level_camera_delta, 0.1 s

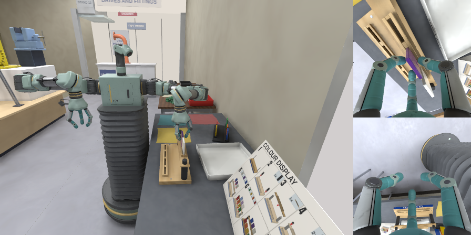R -514 387 862, 1 100 0, 56 0 83, 44, tips 0 -30 146, 26 15 147, -26 15 146. L 33 443 844, 7 100 2, 100 -7 6, 31, tips 0 23 146, 20 -12 147, -20 -12 147. Base. Camera 617, 1 37 93, 100 -1 0

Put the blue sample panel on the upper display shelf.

R500500500500500500501t500500500i500500500m499501500 L500500500500500500499t500500500i500500500m500500500 B500500500
